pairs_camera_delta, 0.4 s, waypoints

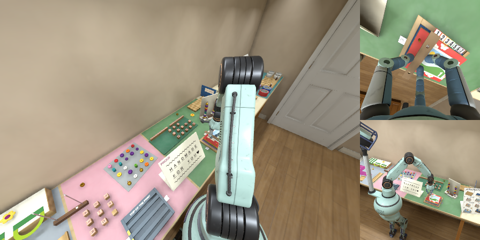R 234 105 847, 1 74 68, 68 -50 54, 25, tips 0 -23 147, 16 11 146, -16 10 146. Base. Camera 741, 0 -74 -67

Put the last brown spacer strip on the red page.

position x=+5 y=+20 z=+8 rotation rx=-0.4 ry=+0.3 rz=+0.5 grip=-3 thumb thumb_x=+0 thumb_y=+3 thumb_z=-1 index index_x=+0 index_y=-1 index_z=+0 middle middle_x=+0 middle_y=-2 middle_z=+0
